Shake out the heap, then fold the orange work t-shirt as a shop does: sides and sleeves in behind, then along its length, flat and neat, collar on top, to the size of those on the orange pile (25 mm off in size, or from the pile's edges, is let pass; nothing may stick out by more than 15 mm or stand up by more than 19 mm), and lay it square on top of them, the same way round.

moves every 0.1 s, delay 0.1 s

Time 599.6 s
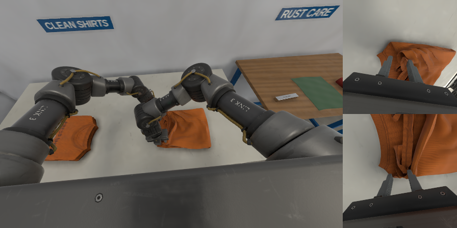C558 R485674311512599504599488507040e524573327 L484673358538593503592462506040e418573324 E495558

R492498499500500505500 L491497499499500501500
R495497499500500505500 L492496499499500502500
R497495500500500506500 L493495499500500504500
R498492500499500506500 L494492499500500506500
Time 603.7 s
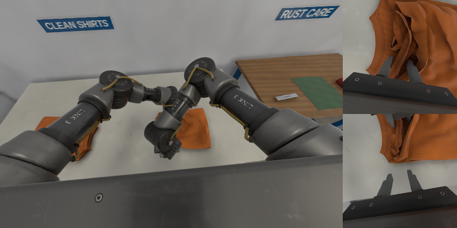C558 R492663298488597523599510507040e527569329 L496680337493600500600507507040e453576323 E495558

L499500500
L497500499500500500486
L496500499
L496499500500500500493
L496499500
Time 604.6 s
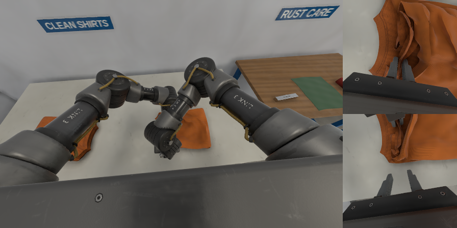C558 R492663298488597523599510507040e526569329 L493680337493600500600507507013e449576323 E495558

hold
hold
L500500500500500500495
hold
hold
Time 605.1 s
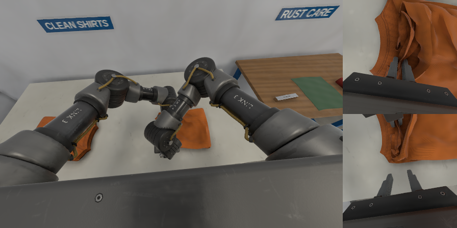C558 R492663298488597523599510507040e526569329 L493680337493600500600507507010e449576324 E495558

hold
hold
hold
L500499499500500500495
hold
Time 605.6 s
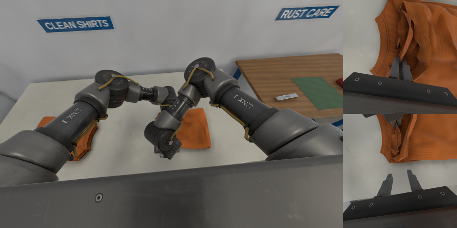C558 R492663298488597523599510507040e526569329 L493680337493600500600507507003e449576324 E495558

hold
hold
hold
hold
L500500500
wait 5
L499499500500500498500
L498499500500500497500
L496498500500500494500
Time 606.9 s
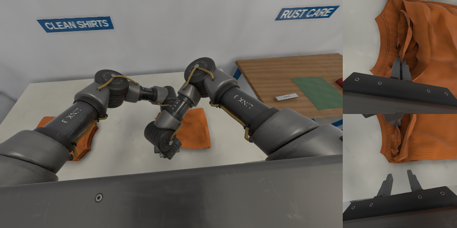C558 R492663298488597523599510507040e526569329 L492679337494600500600506507003e447576324 E495558

L495498499500500492500
L494497499501500490500
L495497499501500489500
L494497499500500488500
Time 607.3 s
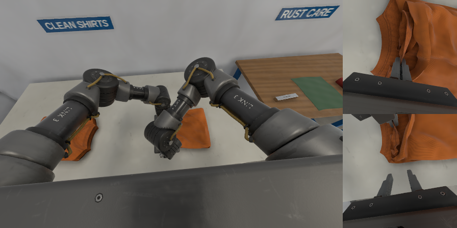C558 R492663298488597523599510507040e526569329 L490678337506600501600494507003e435576325 E495558

L494498499500500488500
L493499499501500488500
L493500499501500488500
L493501499501500488500
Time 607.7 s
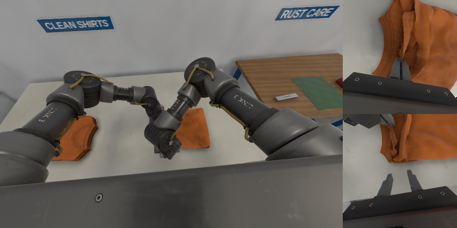C558 R492663298488597523599510507040e526569329 L488678336522598502597478507003e420578323 E495558

L493501499500500489500
L494501499500500490500
L495501500501500491500
L496502500501500492500
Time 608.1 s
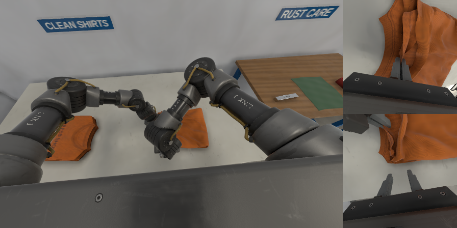C558 R492663298488597523599510507040e527569329 L485678336536593502593464506003e409581319 E495558

L496501500500500495500
L498500500500500497500
hold
hold
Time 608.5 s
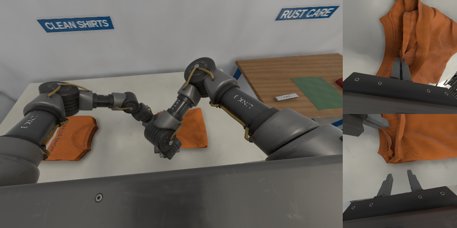C558 R492663298488597523599510507040e527570329 L484679336542591503590458506003e405582317 E495558

hold
hold
L500500500500500500510
L500500499500500500506
hold
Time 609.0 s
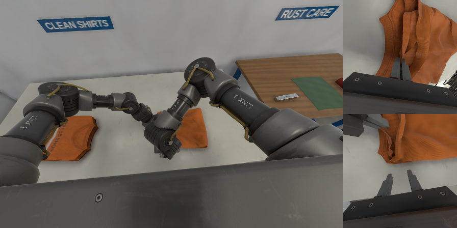C558 R492663298488597523599510507040e527569329 L484679336542591503590458506008e405582317 E495558

hold
L500499500500500500508
hold
hold
hold
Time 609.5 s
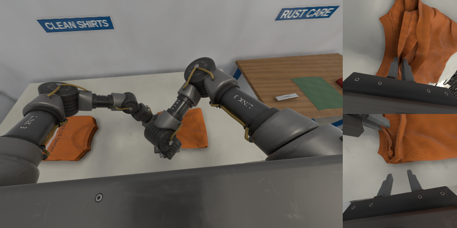C558 R492663298488597523599510507040e527569329 L484678336542591503590458506016e405582317 E495558

L500500500500500500508
hold
L499499499500500500507
hold
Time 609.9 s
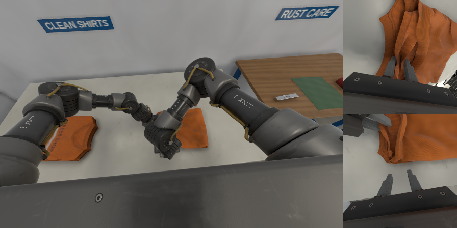C558 R492663298488597523599510507040e526569329 L484678336542591503590458506030e405582317 E495558

L499499500
L498499500
L496499500
L493499499
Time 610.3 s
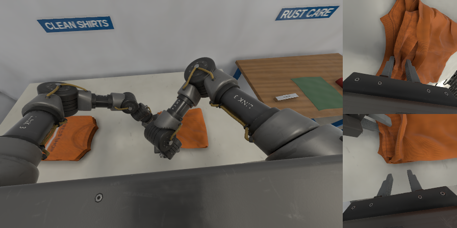C558 R492663298488597523599510507040e526569329 L483678336542591503590458506031e404582317 E495558

L491500499
L491500499
L492499499
L493499499
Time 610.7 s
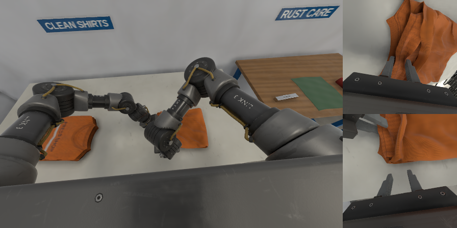C558 R492663298488597523599510507040e527569329 L480678336542591503590458506031e401581316 E495558

L495499499
L498497500500500502500
L499495500500500503500e505491506
L500492500500500504500
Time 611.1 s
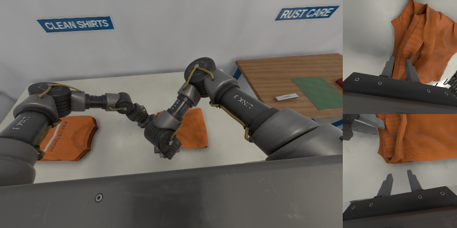C558 R492663298488597523599510507040e527570329 L478677336541591503591459506031e401579317 E495558

L499490500500500504503
L500488500500500504500
L500489499499500504500
L500491500499500504500
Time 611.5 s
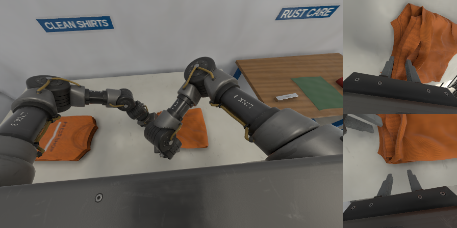C558 R492663298488597523599510507040e526569329 L478673335536593503593464506034e402575319 E495558

L502492500500500505500
L504493500500500505500
L507493501500500505503
L510494501499500505500
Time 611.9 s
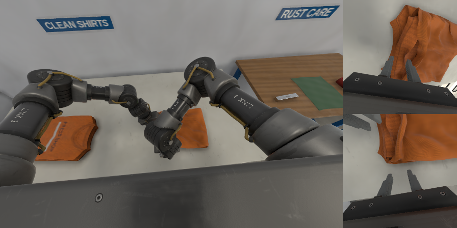C558 R492663298488597523599510507040e526569329 L479669335530595503595470507037e407571322 E495558

L513494501499500505500
L516494501499500505500
L518495501500500506503
L519496501500500506500
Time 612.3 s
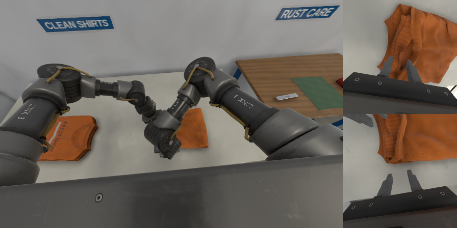C558 R492663298488597523599510507040e526569329 L485667336523597501597477507040e418569325 E495558

L518496500500500505500
L512497500
hold
hold
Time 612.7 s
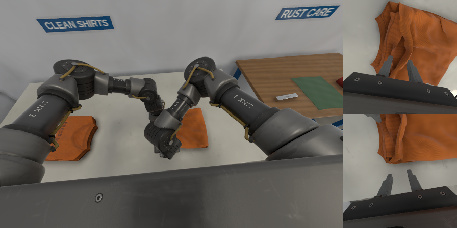C558 R492663298488597523599510507040e526569329 L490666336517598501598483507040e425568326 E495558

hold
hold
R500500500500498499500 L500500503
R499500500500495499500 L499500506500500500495
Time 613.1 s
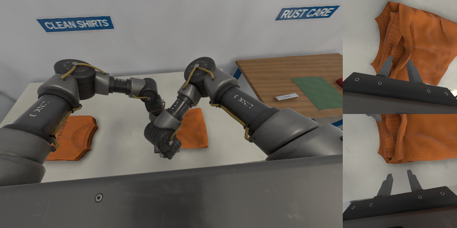C558 R492663298488597523599510507040e526569329 L490666336517598501598483507040e425568326 E495558

R498500501500492498500 L499500509
R498500501499489496497 L498500512500500500491
R498500501499487495500 L498500515500501499500
R497500502499485495500 L497500516500501499496
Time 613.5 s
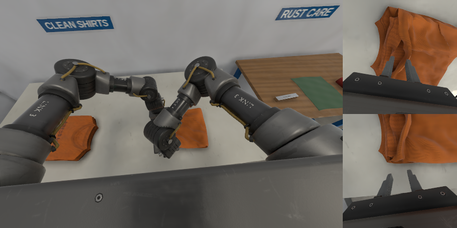C558 R491663298490597521598506520038e527568330 L490666340517598501598482507031e426568326 E495558

R497500502499484495500 L497500516
R497500502499484495500 L497500515500500500496
R497501502499484495500 L498500514500500499500
R497501502499484495500e497494500 L498501514500500499495
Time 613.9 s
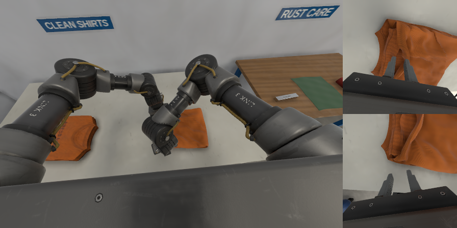C558 R490663299492598518591499541037e527567330 L489666347518598501598482506023e426567326 E495558

R498501502499484495497 L497501514
R498501503499484495500 L498501512500500499496
R498501503499484495500 L498500512
R498501503499484495500 L499501510500500499497
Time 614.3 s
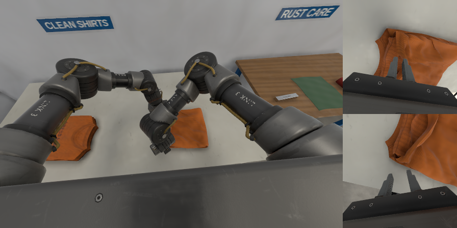C558 R489664300496599515579494561034e526565330 L488666352520598501598480506014e427568326 E495558

R499501503499484496500 L498501510
R498501503500484496500 L498502508
R498502504500484497500e501502500 L499502508
R497502503499483498500e506510500 L499502507
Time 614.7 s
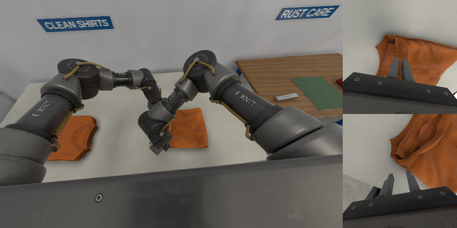C558 R488664302499599514562490578034e525564330 L487667356520598501598480506011e428568326 E495558

R498503504499483498500 L499503507
R499504505500483498500 L499504507501500500497
R499505504500483498500 L499505507
R497505504499484498500 L498505506
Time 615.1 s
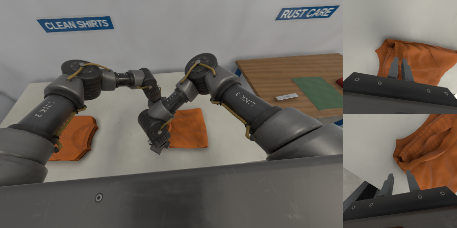C558 R487666303499599513541489590034e526566330 L486669359520598501598480506005e430569326 E495558

R497506504499484498500e504508500 L498506506
R498506504500483498500e506512500 L499506505500500500495
R499507504500483498500e505510500 L500507505
R499507505500484498500 L500507504
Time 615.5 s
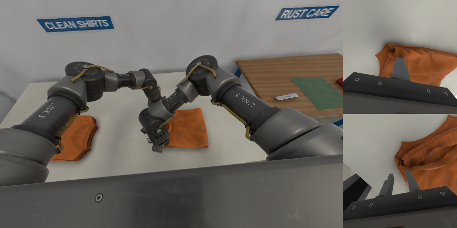C558 R486668305499599512518489598034e528570330 L486671361521598501598479506000e432571326 E495558

R499507505499485498500 L499507503
R499506504499487498500e504507500 L499506502
R499504503500490499500e506510500 L500504501
R499503502500493500500e505508500 L500503501
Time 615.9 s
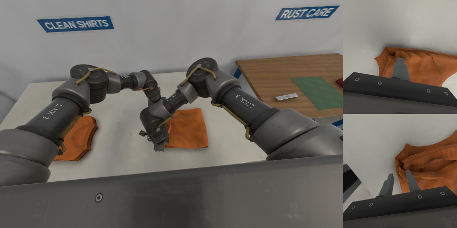C558 R486671307499599510498490599034e530572330 L486674363521598501598479506000e433573326 E495558

hold
hold
R500500499
hold
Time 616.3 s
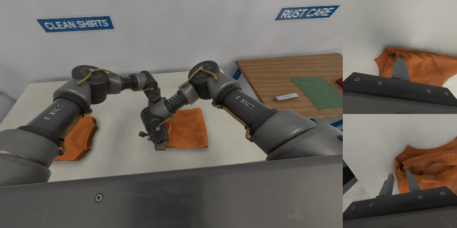C558 R486672307499599510493489599034e530573330 L486674363521598502598479506000e433573325 E495558

R500501500500500500497
R500502500 L500501500
R500504500 L500503500
R501506501 L500504500
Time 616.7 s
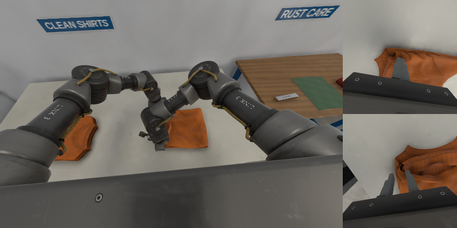C558 R486672307499599510493490599031e530573330 L485675363520598502598479506000e433574325 E495558

R501506501 L500504500
R501506501 L500504500
R500506501 L500504500500499500500
R500506501 L499504500
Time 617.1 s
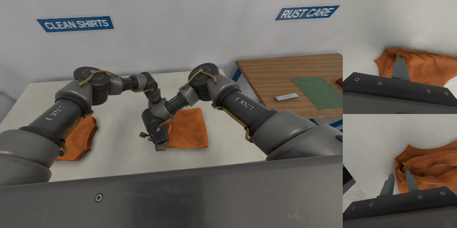C558 R486675308499599510493489599031e530575329 L486676363521598501598479506000e434575325 E495558

R500505501500500499497 L499504500
R501505501 L500504500
R500504500 L500504500
R500504500 L500504500
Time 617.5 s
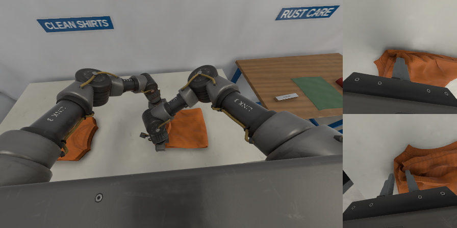C558 R486677308500599510493490599028e530577329 L486678363521598502598479507000e435576325 E495558

L500504500
L500503500
R500500500 L500503500
L500503500
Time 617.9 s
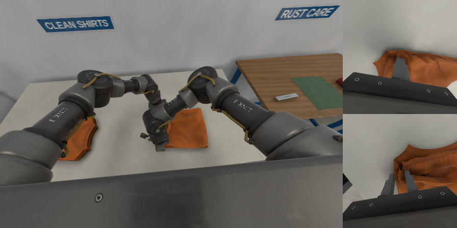C558 R486678308500599510493490599028e530577329 L485680363521598502598479507000e435577324 E495558

L500503500
L500503501
L500503500
L500504500
